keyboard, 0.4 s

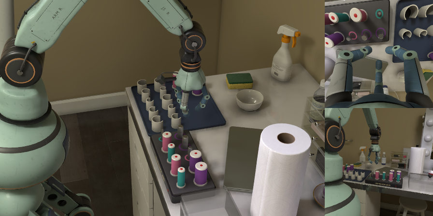R 82 951 1320, 0 100 -1, 35 1 93, 37, tips 0 -27 147, 23 13 146, -23 13 146. Base. Camera 1101, 0 58 81, 100 0 0

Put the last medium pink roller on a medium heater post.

> a11 w114 z2
